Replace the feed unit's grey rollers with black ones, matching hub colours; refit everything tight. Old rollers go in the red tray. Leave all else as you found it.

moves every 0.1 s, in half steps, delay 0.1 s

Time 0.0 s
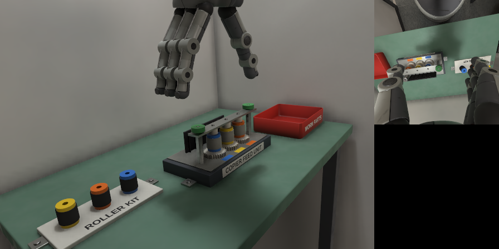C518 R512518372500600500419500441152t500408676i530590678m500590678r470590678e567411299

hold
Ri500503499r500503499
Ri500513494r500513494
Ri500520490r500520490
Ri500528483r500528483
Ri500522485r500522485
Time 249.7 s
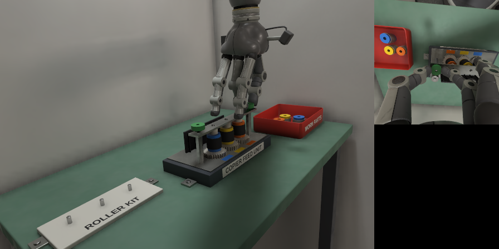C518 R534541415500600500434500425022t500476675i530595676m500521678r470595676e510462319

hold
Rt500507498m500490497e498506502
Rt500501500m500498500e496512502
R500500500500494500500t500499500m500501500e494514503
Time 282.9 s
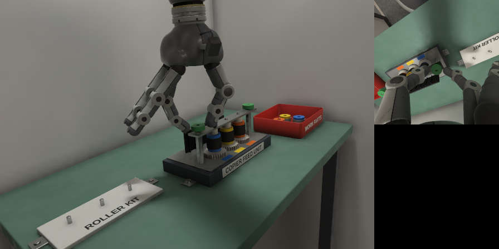C518 R503540379500600500409500460032t500471676i530625657m500526678r470624657e552420310

R502500500500398500500e511500511
R500500500500396500500
R500502500500396500500
R502502502500406500500
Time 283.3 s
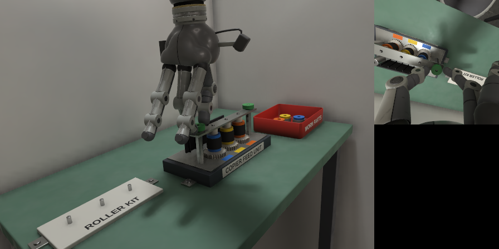C518 R503540379500600500466500406032t500471676i530625657m500526678r470624657e555419313

R500500500500444500500
R500500500500482500500
hold
hold
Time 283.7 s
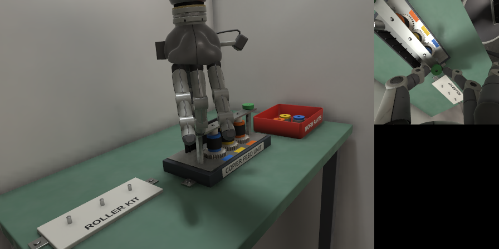C518 R503540379500600500512500401032t500471676i530625657m500526678r470624657e558420315

R500500500t500505500m500495500
Rt500506500
Rm500494500
Rt500506500m500499500
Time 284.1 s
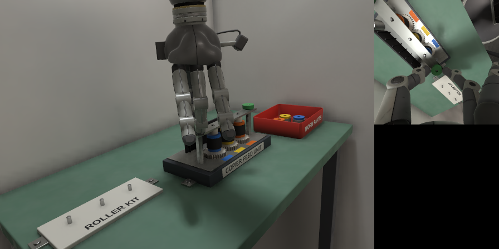C518 R503540379500600500511500401027t500474676i530625657m500524678r470624657e558420315

Rt500504498i500499501m500493497
Rt500508497i500496504m500486495r500496503
R500500498500506500500t500511495i500491507m500480492r500492507
R500500500500544500500i500491507r500492506
R500500500500584500500t500512496i500492506r500492506
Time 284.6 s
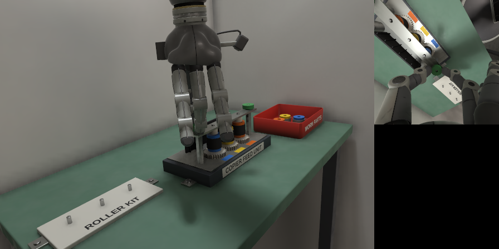C518 R503540379500600500504500400022t500476676i530618662m500522678r470619662e557420315

R498498500500600500500i500492506r500492506
R498498500500604500500i500492505r500492505
R498498502500604500500i500492505r500492505
R498498502500602500500i500492505r500492505
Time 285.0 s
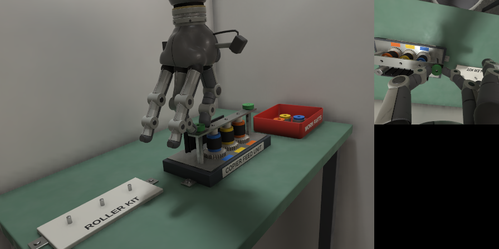C518 R503540379500600500433500426022t500476676i530609669m500522678r470609669e554420312

R500500502500602500500t500511496i500492505m500482493r500492505e476502485
R500500502500602500500i500492504r500492504
R500498502500602500500
R500498504500604500500
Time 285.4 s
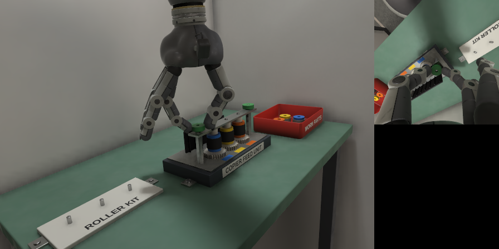C518 R503540379500600500400500496022t500476676i530599675m500522678r470599674e549420309

R500500504500604500500i500496501r500496501
R502500504500602500500
R502498504500604500500
R502498504500608500500
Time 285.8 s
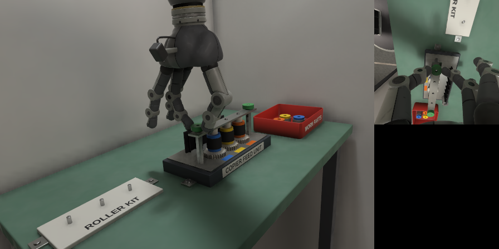C518 R503540379500600500428500569022t500476676i530594676m500521678r470595676e545421306

R502500504502608500500e471508479
R504500504502608498500
R504498502500608498500
R504500502500608500500
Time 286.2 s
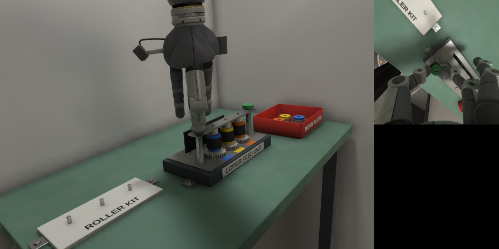C518 R503540380500600500504500600022t500476676i530594676m500521678r470594676e539422302

R504500502500608500500
R504498502500608500500
R504500500502608500500
R504500500502608498500e461518472
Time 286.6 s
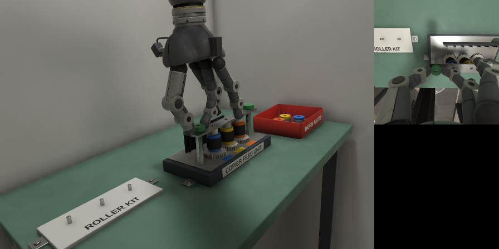C518 R503540380500600500577501564022t500475676i530594676m500521678r470594676e533425298

R504498500500608498500
R504500500500608500500
R504500498500608500500
R502500498500608500500e451536474
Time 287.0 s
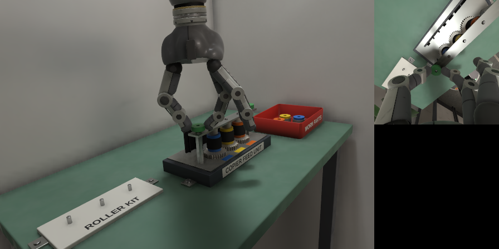C518 R503540380500600500599500485022t500475676i530594676m500521678r470594676e525429293

R502500500500608498500
R500498498500608498500
R500500498500608500500
R500500500500608500500
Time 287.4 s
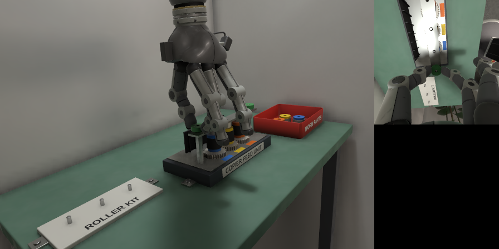C518 R503541379500600500554500416022t500475676i530594676m500521678r470594676e514438287

R500498500500608498500
R500498500500608500500
R500500502500586500500
R500500502500542500500
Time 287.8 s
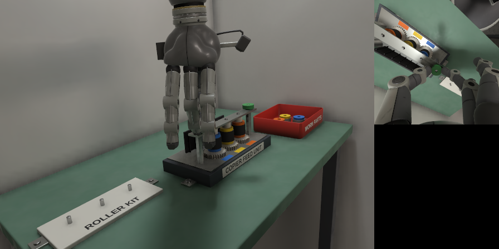C518 R503541379500600500475500403022t500476676i530594676m500521678r470594676e503450283

hold
hold
hold
Rt500507498m500490497
R500498502500496500500t500501500m500499500e494510501
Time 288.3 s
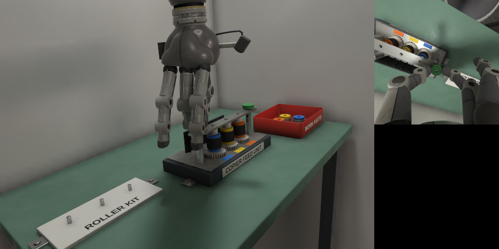C518 R503541379500600500465500406022t500476676i530594676m500522678r470594676e501453282

R500498502500494500500t500499500m500501500e492516501
R500500500500486500500t500497500m500502500e496508500
R500498500498452500500t500496500m500502500
R502498500498416500500
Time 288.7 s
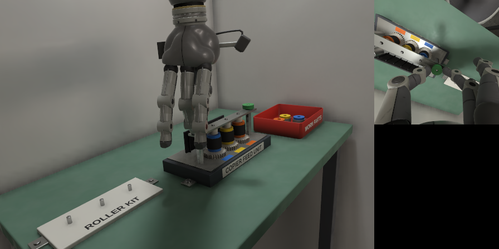C518 R503540379500600500475500403027t500474676i530594676m500525678r470594676e500455282

R502498500500398500500i500507497r500507497
R502498500500394500500i500515492m500501500r500518490
R500500500500392500500i500521488r500518490
R502500500500394500500i500519488r500516490
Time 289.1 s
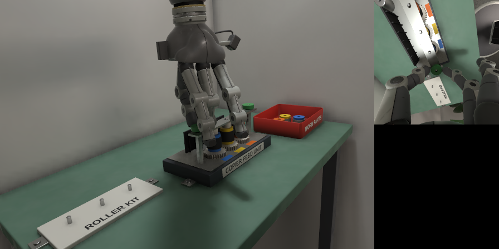C518 R503540380500600499551499414031t500472676i530604671m500526678r470605670e508444285

R502498500500400500500i500515489r500512492
R500498500500408500500i500510493r500510492e549458523
R500500500500406500500i500506495r500508494
R500498502500398502500
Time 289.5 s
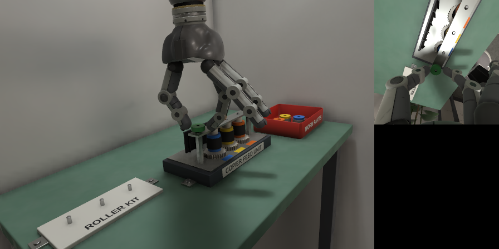C518 R503540380501600500597499474031t500472676i530623659m500526678r470621660e519433290

R500498500500394502500i500501499
R500500500500394500500
R500500500500394500500
R500500500500392500500
